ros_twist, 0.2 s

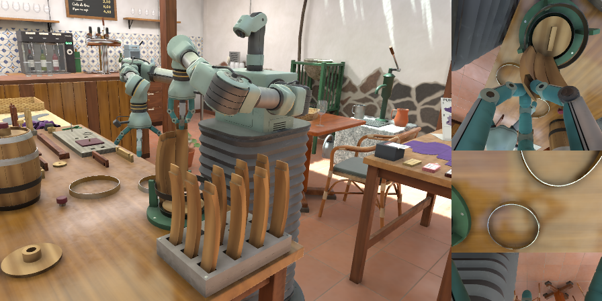R 391 -231 149, -1 0 -100, -50 -87 0, 142, tips 0 -108 127, 96 55 129, -95 55 129. L 352 -9 289, -4 -10 -99, 49 86 -11, 4, tips 0 14 147, 6 -6 144, -4 -5 144. Base. Camera 966 925 545, -63 -72 -30, -76 65 3

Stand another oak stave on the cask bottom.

right_twist: {linear: {x: 0.000, y: 0.000, z: 0.000}, angular: {x: 0.00, y: 0.00, z: 0.00}}
right_gripper: {position: 0.142}
right_thumb: {thumb_x: 0.000, thumb_y: 0.000, thumb_z: 0.000}
right_index: {index_x: 0.000, index_y: 0.000, index_z: 0.000}
right_middle: {middle_x: 0.000, middle_y: 0.000, middle_z: 0.000}
left_twist: {linear: {x: 0.001, y: 0.006, z: -0.072}, angular: {x: -0.02, y: 0.00, z: 0.00}}
left_gripper: {position: 0.012}
left_thumb: {thumb_x: 0.000, thumb_y: 0.000, thumb_z: 0.000}
left_index: {index_x: 0.000, index_y: 0.000, index_z: 0.000}
left_middle: {middle_x: 0.000, middle_y: 0.000, middle_z: 0.000}
cmd_vel: {linear: {x: 0.000, y: 0.000}, angular: {z: 0.00}}
